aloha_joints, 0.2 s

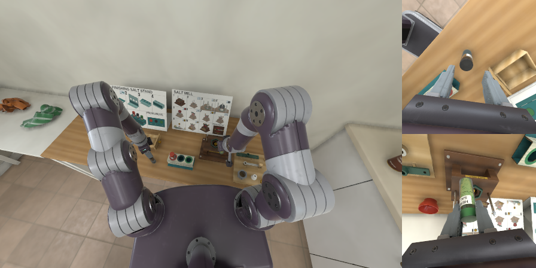R joints -9 1 44 126 4 -21 -2, 384 -141 200, 49 5 -87, -13 99 -1, 29. L joints 18 49 -5 122 0 13 -83, 397 296 129, 0 0 -100, 91 42 0, 56. Torso joints 810. Base. Camera 14 -2 855, 57 -2 -82, -4 -100 0
[0.308, 0.848, -0.080, 2.138, 0.005, 0.231, -1.453, 0.60, -0.165, 0.021, 0.776, 2.192, 0.075, -0.360, -0.040, 0.31, 0.810, 0.000, 0.000, 0.000]

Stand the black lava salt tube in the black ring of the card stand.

[0.309, 0.843, -0.081, 2.141, 0.008, 0.234, -1.456, 0.60, -0.334, 0.055, 0.766, 2.152, 0.037, -0.345, -0.014, 0.16, 0.808, 0.000, 0.000, 0.000]
